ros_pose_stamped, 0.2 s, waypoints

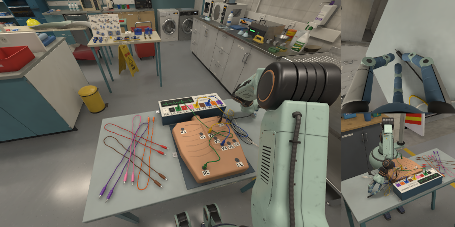R 476 -421 41, 8 -70 -71, -8 71 -70, 20, tips 0 -18 146, 16 9 146, -16 9 147. Base. Head -13 46. Camera 56 192 587, 68 -16 -72, -22 -97 0
pose: {position: {x: 0.4756, y: -0.4212, z: 0.0414}, orientation: {x: -0.053, y: 0.923, z: -0.380, w: 0.020}}
gripper: {position: 0.0200}
thumb: {thumb_x: 0.0000, thumb_y: -0.0177, thumb_z: 0.1463}
index: {index_x: 0.0158, index_y: 0.0093, index_z: 0.1465}
middle: {middle_x: -0.0157, middle_y: 0.0089, middle_z: 0.1469}
base: {forward: 0.0000, left: 0.0000, turn_left: 0.000}
head: {pan: -0.225, tilt: 0.799}

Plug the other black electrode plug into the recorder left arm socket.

pose: {position: {x: 0.4797, y: -0.4327, z: 0.0256}, orientation: {x: -0.033, y: 0.925, z: -0.379, w: 0.012}}
gripper: {position: 0.0204}
thumb: {thumb_x: 0.0000, thumb_y: -0.0175, thumb_z: 0.1471}
index: {index_x: 0.0159, index_y: 0.0093, index_z: 0.1464}
middle: {middle_x: -0.0156, middle_y: 0.0089, middle_z: 0.1470}
base: {forward: -0.0001, left: 0.0000, turn_left: 0.000}
head: {pan: -0.223, tilt: 0.799}
